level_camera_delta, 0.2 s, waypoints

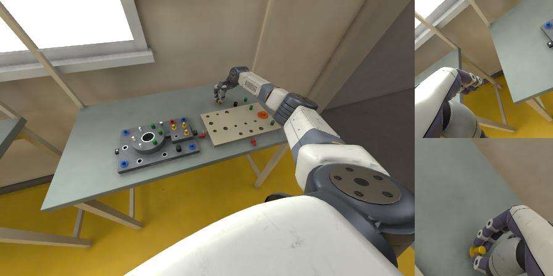R 72 512 725, 0 100 0, -62 0 78, 10, tips 15 33 125, 24 58 126, 7 58 126, -10 40 66, -21 39 59. L -504 217 19, 0 100 0, 47 0 -88, 96, tips 15 12 123, 21 -106 124, 4 -106 125, -13 -107 122, -28 -104 102. Base. Head -28 50. Camera 542, 0 77 64, 100 0 0

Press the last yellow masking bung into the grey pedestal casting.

R500502500500500500494t500505498i500497499m500498500r500500500l500500500 L500500500 B500500500 E500500
